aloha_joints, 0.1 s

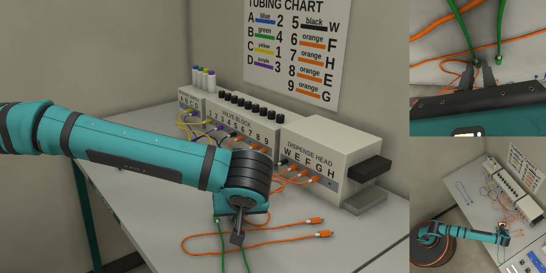R joints 51 30 73 36 87 -107, 701 -582 871, 37 47 -80, -78 63 0, 18. Camera 196 -1045 1384, 61 68 -42, 73 -68 -3
[0.889, 0.520, 1.275, 0.626, 1.511, -1.874, 0.17]

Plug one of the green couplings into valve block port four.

[0.888, 0.520, 1.281, 0.624, 1.503, -1.878, 0.17]
